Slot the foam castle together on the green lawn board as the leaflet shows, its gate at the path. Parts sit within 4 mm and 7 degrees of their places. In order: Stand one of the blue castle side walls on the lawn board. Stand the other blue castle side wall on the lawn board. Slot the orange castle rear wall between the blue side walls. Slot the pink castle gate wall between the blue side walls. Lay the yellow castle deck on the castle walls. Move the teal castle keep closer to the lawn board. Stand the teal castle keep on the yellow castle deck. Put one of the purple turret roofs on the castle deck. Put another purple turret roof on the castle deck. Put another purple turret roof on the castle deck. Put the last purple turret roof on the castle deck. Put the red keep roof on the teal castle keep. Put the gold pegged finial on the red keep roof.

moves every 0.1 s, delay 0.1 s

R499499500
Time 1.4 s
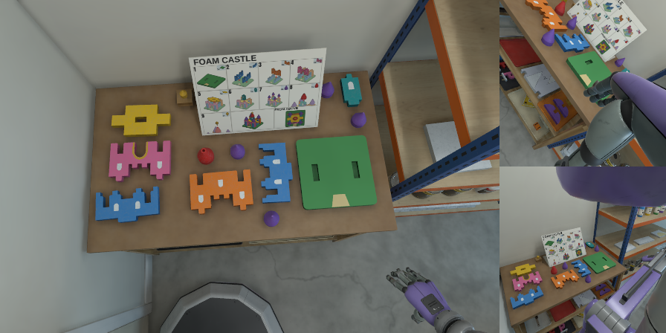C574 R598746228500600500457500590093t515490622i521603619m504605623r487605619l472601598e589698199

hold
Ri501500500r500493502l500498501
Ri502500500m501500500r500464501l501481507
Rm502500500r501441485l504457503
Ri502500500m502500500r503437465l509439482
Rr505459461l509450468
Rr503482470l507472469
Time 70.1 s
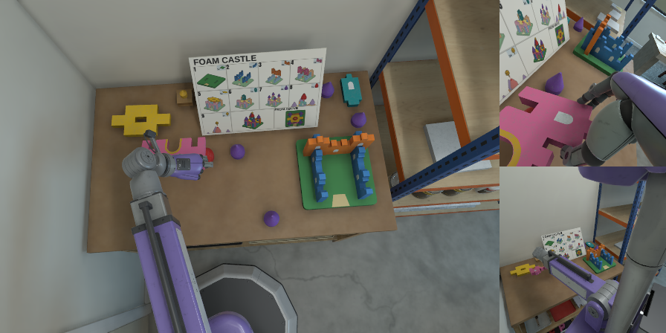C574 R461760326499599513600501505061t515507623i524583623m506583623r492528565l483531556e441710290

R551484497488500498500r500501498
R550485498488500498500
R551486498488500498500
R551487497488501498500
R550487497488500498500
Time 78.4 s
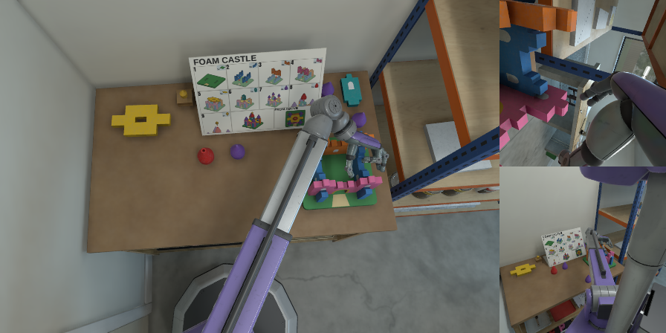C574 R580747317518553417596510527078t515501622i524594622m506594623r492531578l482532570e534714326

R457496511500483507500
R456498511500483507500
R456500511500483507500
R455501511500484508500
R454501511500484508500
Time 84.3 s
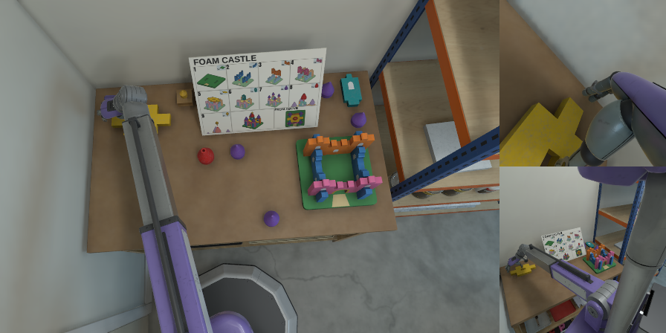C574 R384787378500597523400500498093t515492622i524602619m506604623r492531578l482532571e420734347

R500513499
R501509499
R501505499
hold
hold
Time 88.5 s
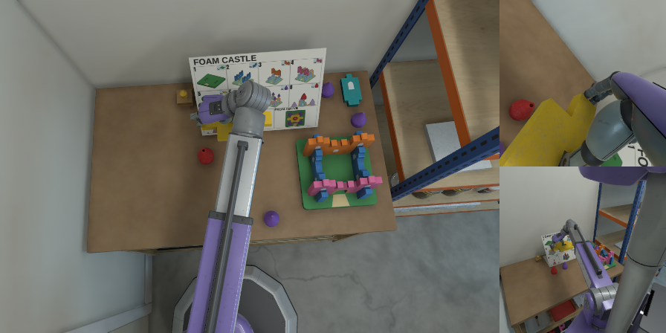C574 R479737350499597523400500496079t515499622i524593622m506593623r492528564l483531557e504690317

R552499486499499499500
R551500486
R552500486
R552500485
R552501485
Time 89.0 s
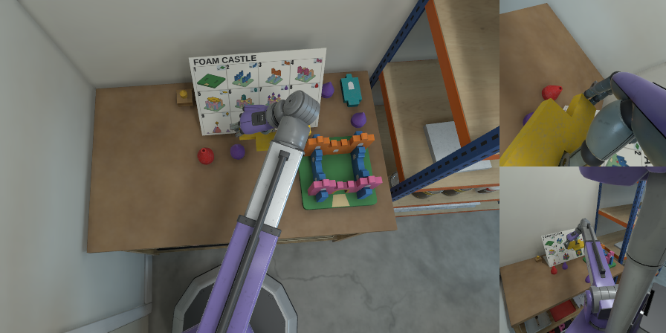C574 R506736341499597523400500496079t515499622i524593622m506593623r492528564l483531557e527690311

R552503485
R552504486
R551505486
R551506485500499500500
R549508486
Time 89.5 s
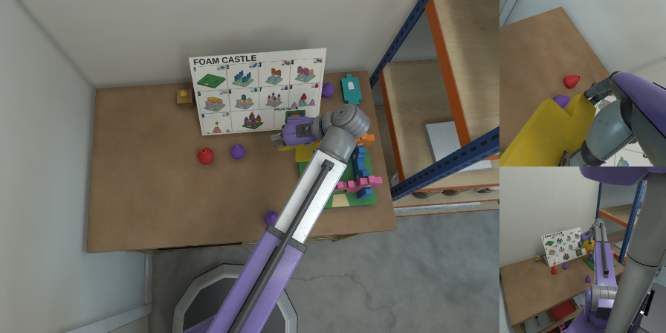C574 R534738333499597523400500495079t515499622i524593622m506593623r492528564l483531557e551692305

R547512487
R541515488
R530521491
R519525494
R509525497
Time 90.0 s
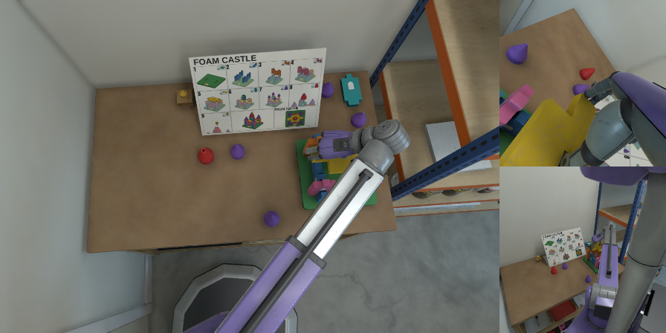C574 R556747327498597523400499495079t515499622i524593622m506593623r492528564l483531557e568700301

R502520499
R499512500
hold
hold
hold
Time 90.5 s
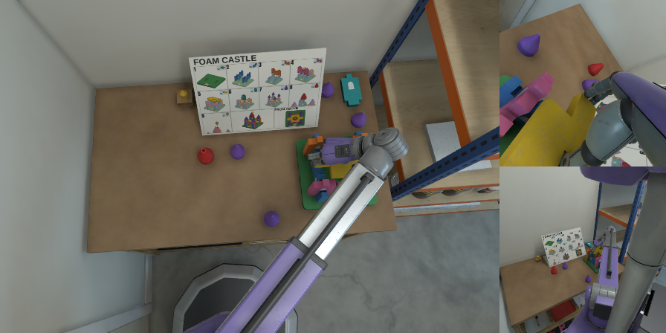C574 R557754326499597523400500495079t515499622i524593622m506593623r492528564l483531557e569705301

hold
hold
R498499500i499490501
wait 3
R499505499t501513500
R498511499500500499500
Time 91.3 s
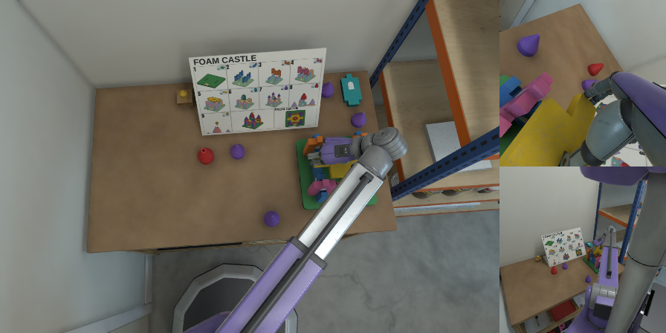C574 R557755326499597523400500495079t515499622i524593622m506593623r492528564l483531557e569706301

R498513499
R499515500t501512500
R500516500
R499515499
R499513499
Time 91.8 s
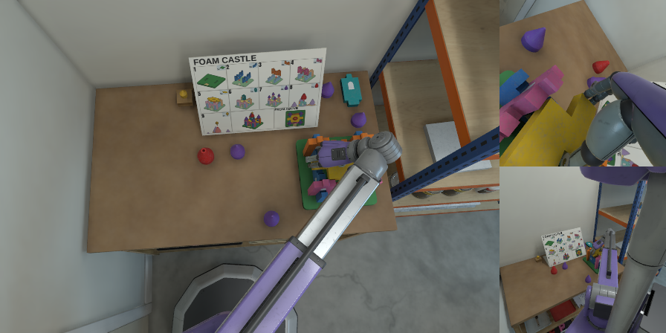C574 R557763326499597523400500495079t515499622i524593622m506593623r492528564l483531557e568713301

R499511500
R500509500
R500507499
R499506499
R499506499
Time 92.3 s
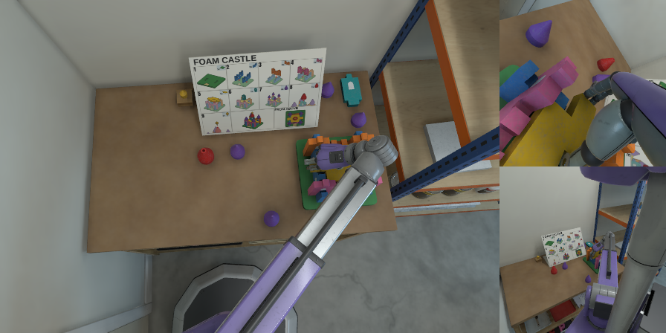C574 R557769326499597523400501495079t515499622i524593622m506593623r492528564l483531557e568717301

hold
hold
hold
R500504500t500506501i500495501m500499501r500500499
R500509500500501500500t501500500i501500500m501500500r500500501l500500501
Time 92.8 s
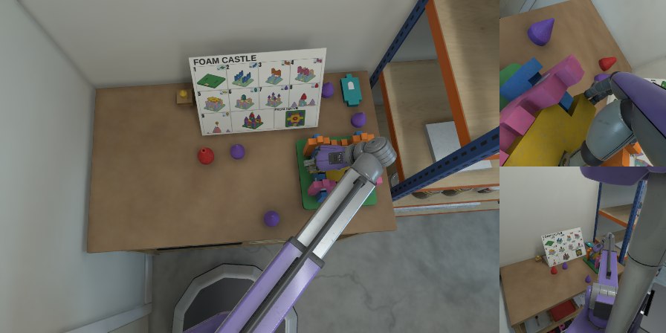C574 R557770326499597523400501495079t515499622i524593622m506593623r492528564l483531557e568719301

Rt500499500i500501500m500501500r500500499l499500500
Rr500500499l501500500
Rt500499500i499500500m499501500r500500499l501500500
Rt500499500i499500500m500501500l501500500
Rt500495500i500504499m500505500r500500501l500500501
Rt500492500i500508498m500508500r500501506l500500502
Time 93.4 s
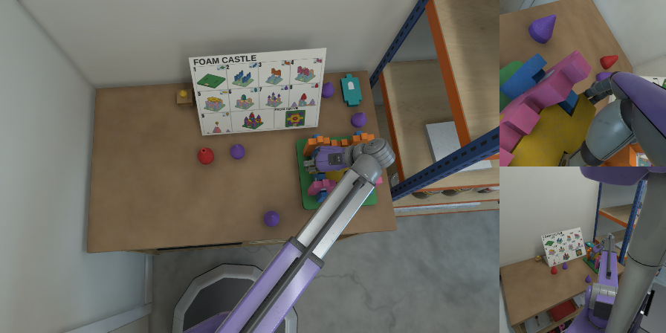C574 R557772326499597523400501496085t515495622i524596621m506596623r492528564l482531557e568720301

Ri500511497m500508500l500500508
Rt500497500i500506498l500501511
Ri500501500r499502508l500502508
Rt500502500l500501505
Rt500502500r499501505
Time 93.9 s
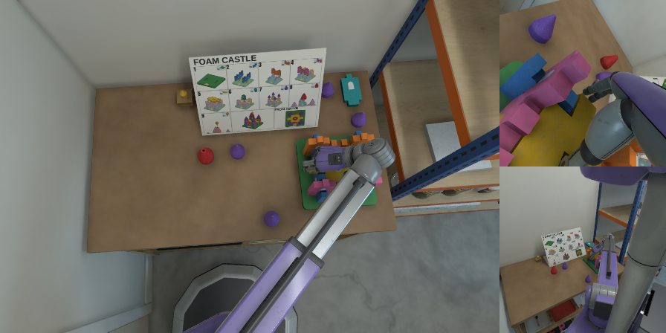C574 R557772326499597523400501496093t515489622i524604619m506603623r491531575l482532567e568720301

Rl500501502
Rl500501502
Rr500501501l500501502
R499497499
R499489499
R499481500l500500501
R498481502500505502500
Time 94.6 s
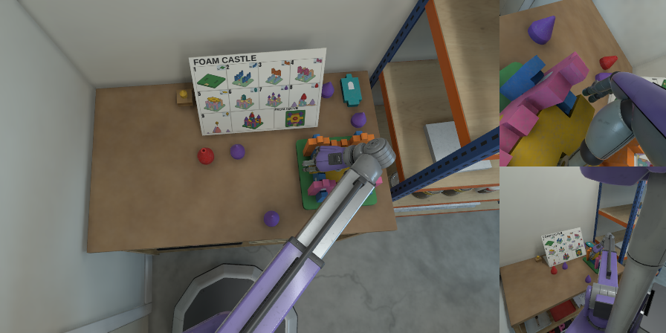C574 R557769326499597523400501496093t515491622i524603619m506603623r491532578l482533569e568717301

R495487504500510503500
R491490507500513504500
R488490509500515505500
R487490511500517506500
R487489512500518506500
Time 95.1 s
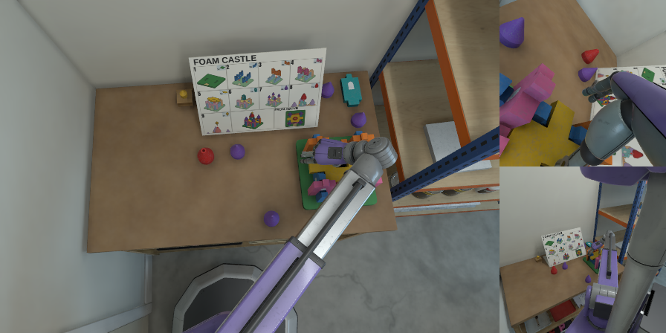C574 R553763330498597523402494518093t515491622i524603619m506603623r491532578l482533570e565714298

R486489512500518506500
R485489512500517505500
R485489512500517505500
R484488513500517506500
R484488513501517506500
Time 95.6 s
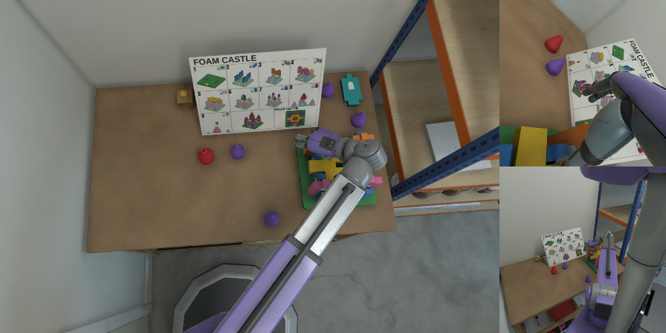C574 R545757337495597523414484549093t515491622i524603619m506603623r491532578l482533570e557711296

R484489513501518505500
R484488513500518505500
R484488513500517505500
R484488513500517505500
R483488513501517506500
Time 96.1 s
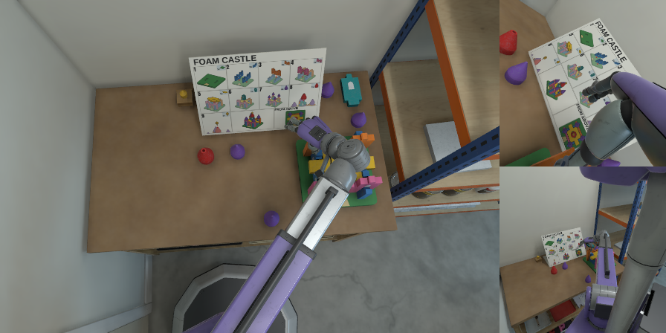C574 R537751345493597524437477574093t515491622i524603619m506603623r491532578l482533570e545708294

R483488513501517506500
R484489513500518505500
R484489513500518505500
R483488513500517505500
R483488514500517505500
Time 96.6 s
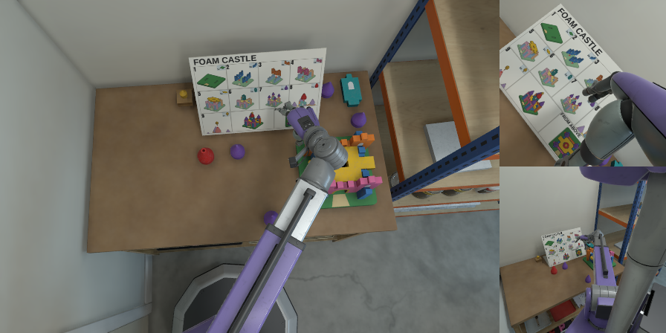C574 R528745352491596527467472590093t515491622i524603619m506603623r491532578l482533570e531704294

R484489514500518505500
R484490513500518505500
R484490512500517505500
R484489513500517505500
R484489513500518505500
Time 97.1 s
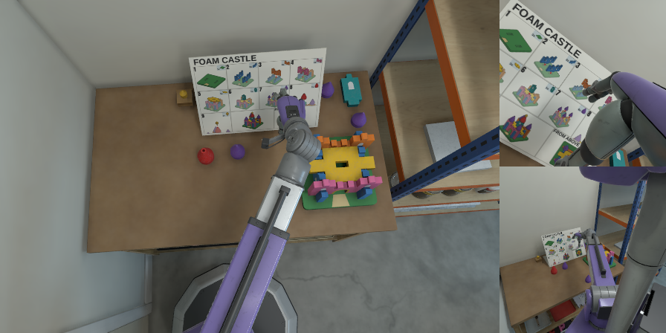C574 R519739360491595529501471596093t515491622i524603619m506603623r491532578l482533570e516701297

R484490513500518505500
R484491512500517505500
R485492512500517505500
R485492512500517505500
R486493512500517505500
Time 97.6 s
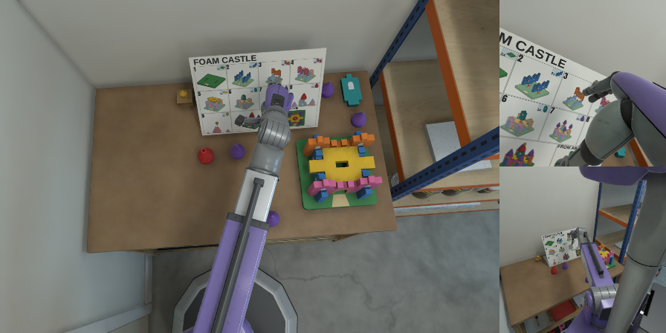C574 R511734368491595531535473590093t515491622i524603619m506603623r491532578l482533570e501697302

R487495511500517505500
R489497509501516505500
R490500507501514505500
R493506505500511504500
R496510503499509502500
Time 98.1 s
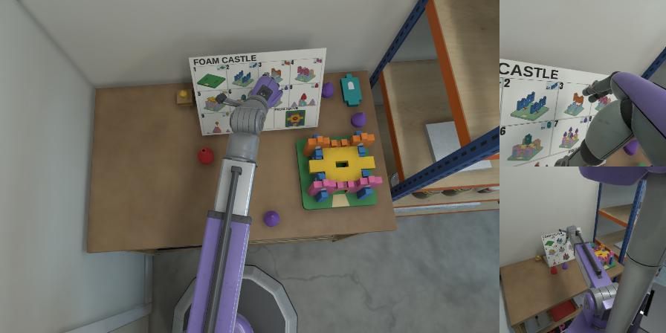C574 R505733373492593535562477575093t515491622i524603619m506603623r491532578l482533570e490696309

R498507501500505501500
R499502500
hold
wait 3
R501499499
hold
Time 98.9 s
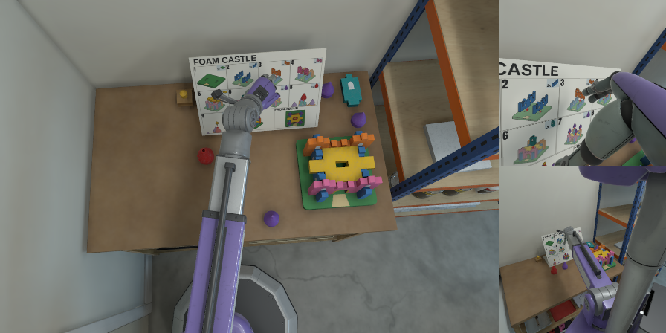C574 R504736374493593535567479572093t515491622i524603619m506603623r491532578l482533570e489698309

hold
hold
B500498500
B497491500
B494482500
B491473500
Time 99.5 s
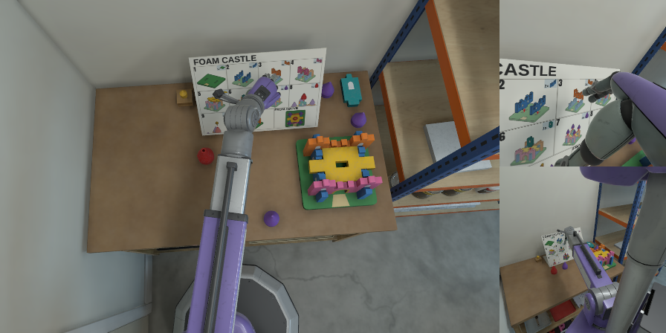C574 R508736374493593535566478571093t515491622i524603619m506603623r491532578l482533570e493698310

B488465500
B486457501
B484451501
B482446500
B481442500
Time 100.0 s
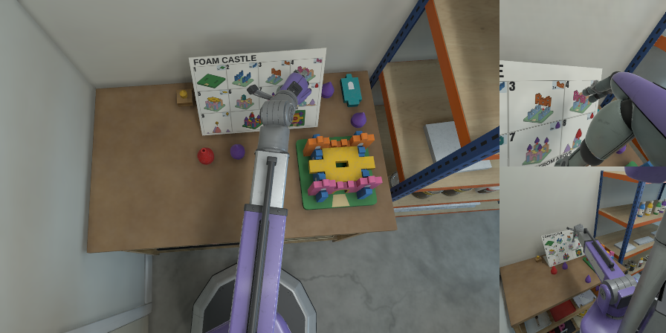C574 R534736378493593535566478572093t515491622i524603619m506603623r491532578l482533570e518698313

B480440501
B479439501
B480439500
B481441500
B482445500
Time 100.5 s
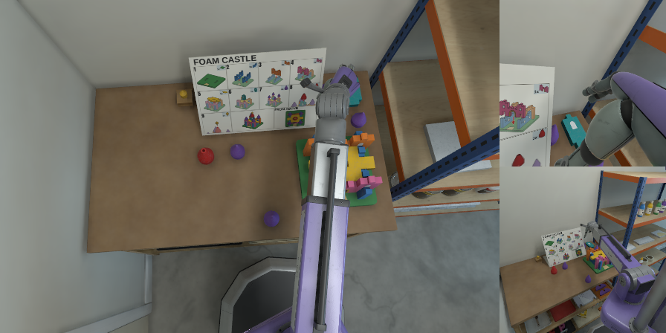C574 R568736382492593535566479572093t515491622i524603619m506603623r491532578l482533570e552698318

B483451501
B486458501
B489466500
B491473500
B494482500
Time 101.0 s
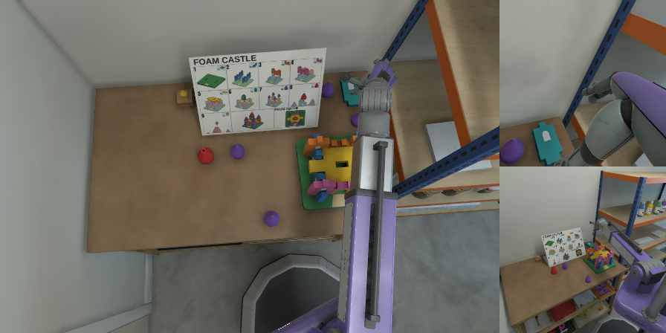C574 R590736385492593535566479572093t515491622i524603619m506603623r491532578l482533570e575698320

B497492500
hold
hold
hold
hold
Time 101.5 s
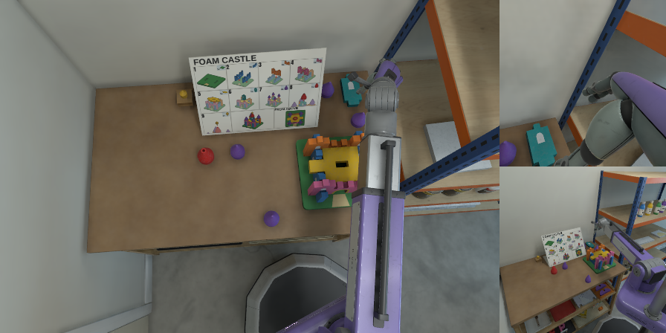C574 R592736385492593535566479572093t515491622i524603619m506603623r491532578l482533570e577698321

hold
hold
R500504502500504501500t500502500i500498501m500498500
R501510505500509503500t500506500i500495502m500495500
R501516508500512504500t500509500i500492503m500491500
R501521510500514504500t500502500i500499500m500499500
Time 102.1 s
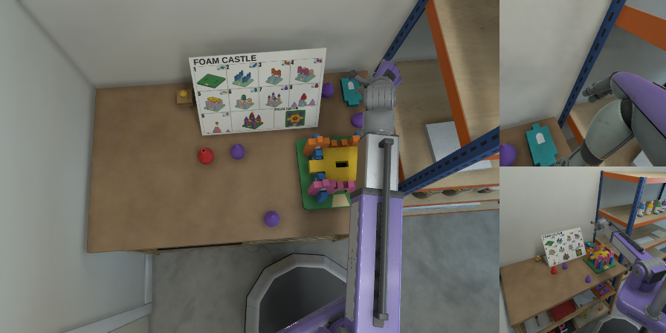C574 R592739387493593536573481566091t515495622i524600620m506600623r491532578l482533570e575701324

R501526513499516505500t500507501i500497501m500497500r500499497l501499499
R501529514499517505500t500501500r500500499l501500501
R502530514500517505500t500503499i500495501m500496499
R501531514500517505500t500498499i500499500m500501500
R501531515499517505500t500504500i500497501m500498500r500499499l501500500
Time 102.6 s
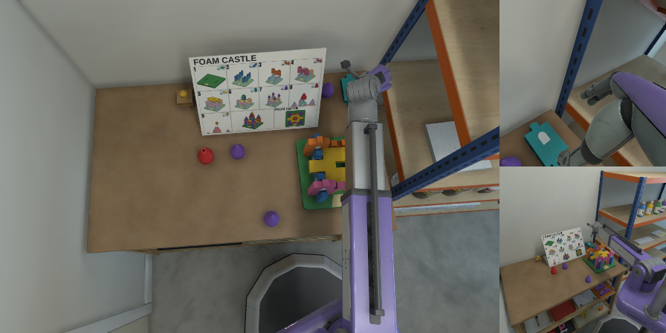C574 R593754394495593537591489541080t515500622i524595622m506595623r491532578l482532570e570713338

R502532514499517505500t500501500i500499500r500499500l500500501
R502532513500516505500
R501533511500515505500
R501531507499512503500
R500528504499509502500r500500499
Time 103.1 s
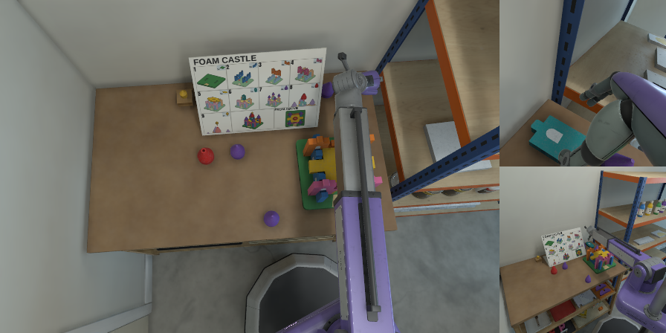C574 R594773402497593538599498512077t515501622i524593622m506594623r491531579l482532570e567727352

R500517502
R501505500500501501500
hold
hold
hold
